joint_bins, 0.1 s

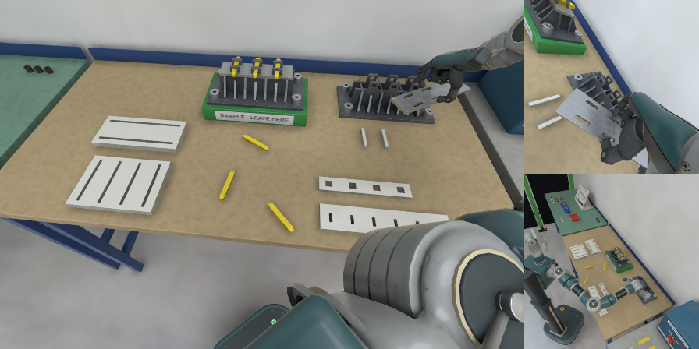R joints 110 114 -99 76 95 -64 -30, 293 -714 130, -1 -4 -100, 98 -20 0, 31, tips 15 16 114, 15 78 114, 6 45 63, -10 42 56, -22 41 51. Torso joints 684. Base. Head -35 56. Camera 109 -49 543, 46 -32 -83, -57 -82 0

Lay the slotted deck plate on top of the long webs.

124 120 126 128 116 136 153 43 128 128 128 128 128 128 128 128 128 128 128 128 128 128 128 128 128 128 128 128 128
